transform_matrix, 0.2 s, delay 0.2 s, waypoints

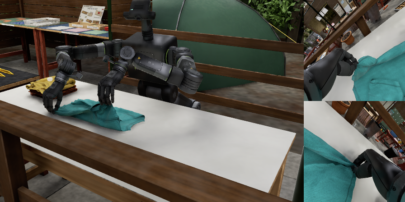R 666 -146 15, 2 0 -100, 100 0 2, 0, tips 17 49 120, 16 62 126, 4 56 124, -13 52 122, -27 55 109. L 639 151 118, 16 0 -99, -99 0 -16, 0, tips 18 -54 119, 23 -60 127, 4 -51 123, -13 -49 122, -27 -50 110. Base. Camera 1557 982 600, -78 -51 -36, -55 84 1
right matrix: -0.001 1.000 0.020 0.666 1.000 0.001 0.000 -0.146 0.000 0.020 -1.000 0.015; gripper: 0.000; thumb: 0.017 0.049 0.120; index: 0.016 0.062 0.126; middle: 0.004 0.056 0.124; ring: -0.013 0.052 0.122; little: -0.027 0.055 0.109
left matrix: -0.003 -0.987 0.163 0.639 -1.000 0.003 0.001 0.151 -0.002 -0.163 -0.987 0.118; gripper: 0.000; thumb: 0.018 -0.054 0.119; index: 0.023 -0.060 0.127; middle: 0.004 -0.051 0.123; ring: -0.013 -0.049 0.122; little: -0.027 -0.050 0.110
base: 0.000 0.000 0.000

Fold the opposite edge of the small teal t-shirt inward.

right matrix: -0.001 0.997 0.071 0.662 1.000 0.001 -0.005 -0.147 -0.006 0.071 -0.997 0.023; thumb: 0.020 0.072 0.106; index: 0.020 0.037 0.116; middle: 0.005 0.048 0.120; little: -0.027 0.054 0.109
left matrix: -0.003 -0.982 0.189 0.628 -1.000 0.002 -0.003 0.151 0.002 -0.189 -0.982 0.116; thumb: 0.020 -0.074 0.106; index: 0.019 -0.033 0.115; middle: 0.005 -0.044 0.120
